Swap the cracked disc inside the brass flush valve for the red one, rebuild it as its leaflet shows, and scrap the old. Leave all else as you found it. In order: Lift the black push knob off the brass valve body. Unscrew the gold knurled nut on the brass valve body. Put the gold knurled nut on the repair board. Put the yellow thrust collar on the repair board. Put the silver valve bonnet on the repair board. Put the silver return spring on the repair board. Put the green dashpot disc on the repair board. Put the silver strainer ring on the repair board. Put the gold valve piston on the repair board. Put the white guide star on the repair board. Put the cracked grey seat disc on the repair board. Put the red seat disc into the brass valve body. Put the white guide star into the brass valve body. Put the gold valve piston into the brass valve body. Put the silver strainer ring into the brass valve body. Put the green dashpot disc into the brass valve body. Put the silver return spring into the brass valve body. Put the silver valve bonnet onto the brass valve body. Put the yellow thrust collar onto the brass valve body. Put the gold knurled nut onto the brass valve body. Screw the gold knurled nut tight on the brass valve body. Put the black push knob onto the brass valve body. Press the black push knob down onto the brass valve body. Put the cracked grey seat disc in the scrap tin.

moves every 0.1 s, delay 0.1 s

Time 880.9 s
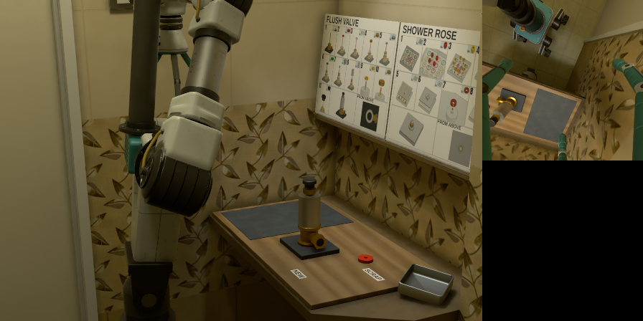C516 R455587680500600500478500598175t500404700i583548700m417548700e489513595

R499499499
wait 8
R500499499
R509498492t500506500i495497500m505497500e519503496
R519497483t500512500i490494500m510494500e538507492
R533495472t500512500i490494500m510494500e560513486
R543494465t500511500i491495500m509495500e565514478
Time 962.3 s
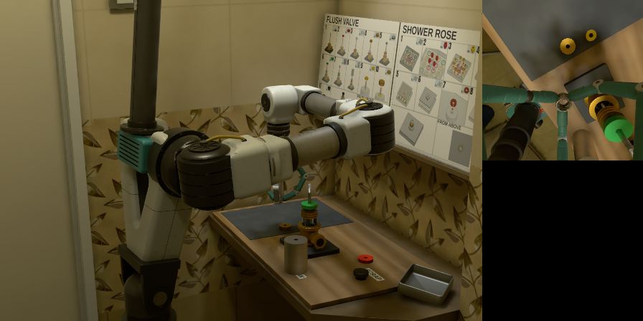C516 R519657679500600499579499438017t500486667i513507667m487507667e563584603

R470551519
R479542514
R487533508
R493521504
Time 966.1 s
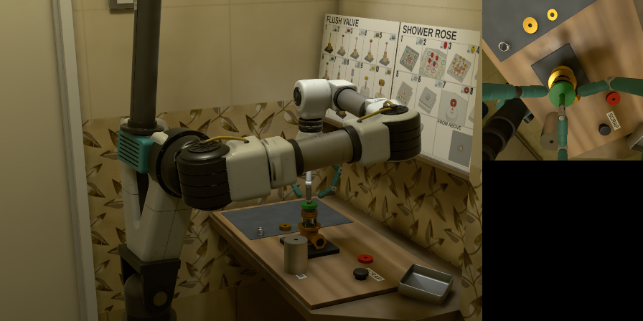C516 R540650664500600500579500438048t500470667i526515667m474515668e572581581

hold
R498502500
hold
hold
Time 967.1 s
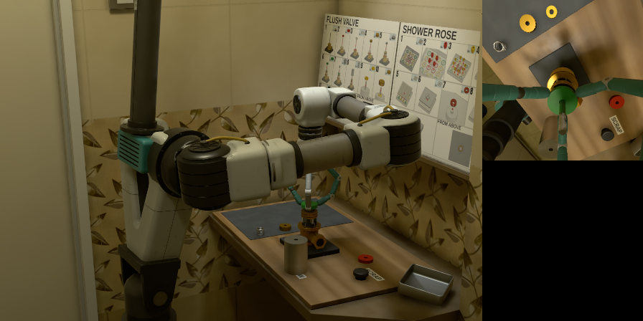C516 R540654664500600500579500438039t500474667i523513667m477513667e572583581

Rt500501499i498499499m502499499
Rt500503497i495497497m505497497
R499500500t500506496i492495495m508495495
R499498500
R499492500i493496497m507496497
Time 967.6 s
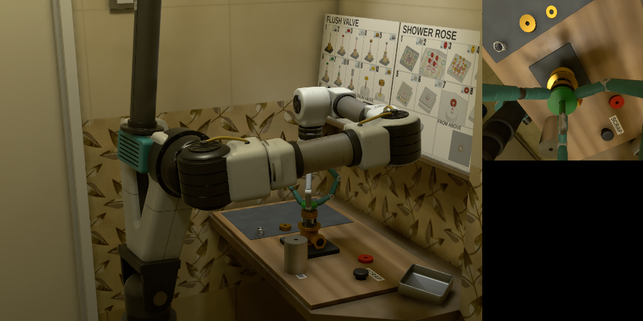C516 R540654664500600500579500438036t500476667i522512667m479512667e572583581

R499483500
R499471500
R498461500
R498455501
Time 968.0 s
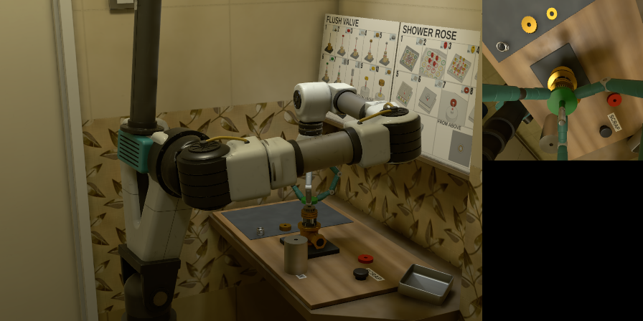C516 R540649664500600500579500438036t500476666i521512667m479512667e572581581

R498453500
R500460500
R502469497
R509486491
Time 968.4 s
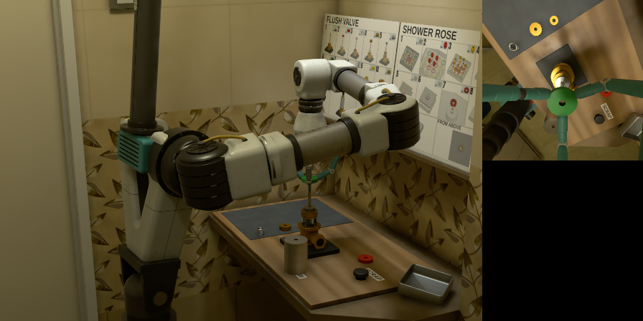C516 R540635664500600500579500438036t500476666i521512667m479512667e571573581

R518502484
R528518475e512512466
R535529470e513516460
R538535466
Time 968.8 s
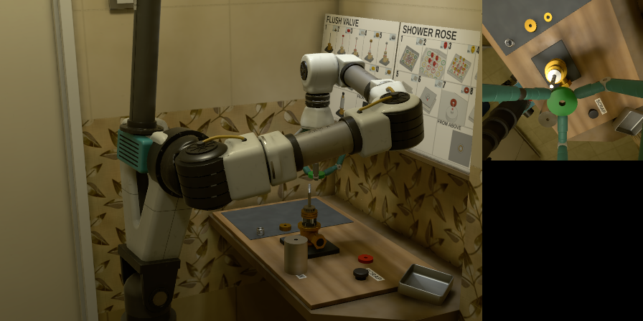C516 R545634659500600500579500438036t500476666i521512667m479512667e573573576

R539539465
R539542466
R538543466
R537544467
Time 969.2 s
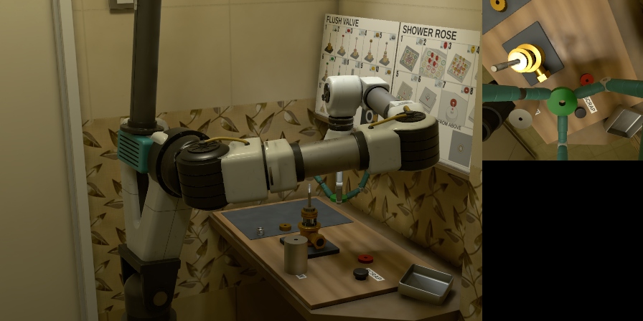C516 R558646648500600500579500438036t500476666i521512667m479512667e576580561

R537544467
R536545468
R535545469
R532545472
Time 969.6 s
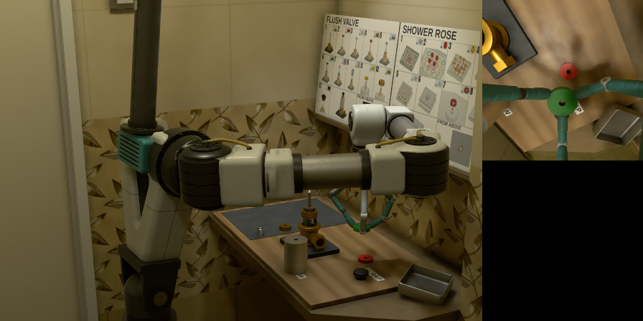C516 R570661636500600500579500438036t500476666i521512667m479512667e577589547

R529543475
R520537482
R512529489
R504518495e499506496
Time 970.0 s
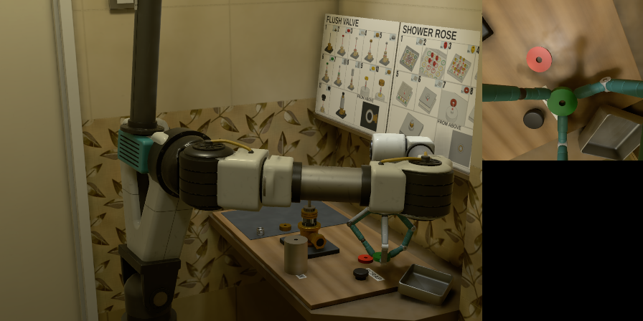C516 R580676627500600500579500438036t500476666i521512667m479512667e576596539

R501511499
R499506500
Rt500504498i495497498m505496497
Rt500501499i498499499m502499499
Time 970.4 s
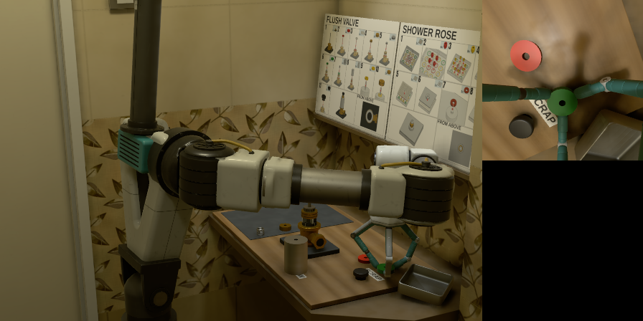C516 R582682626500600500579500438036t500476666i521512667m479512667e575597538

Rt500499500i501500500m499500500
Rt500499500i501501500m499501500
Rt500498500i502501500m499501500
Rt500498500i502501500m498501500
Rt500496500i503502500m497502500
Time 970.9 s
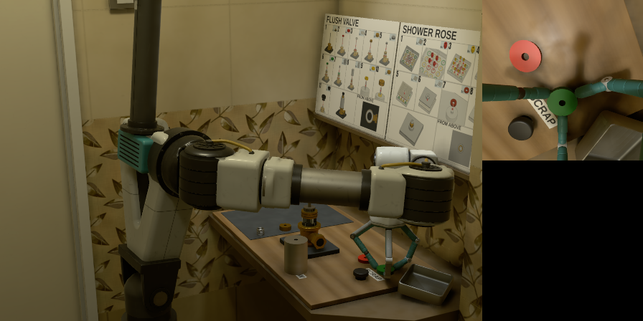C516 R582682626500600500579500438040t500474667i523513667m477513667e575597538

hold
hold
Rt500499501
Ri501500501
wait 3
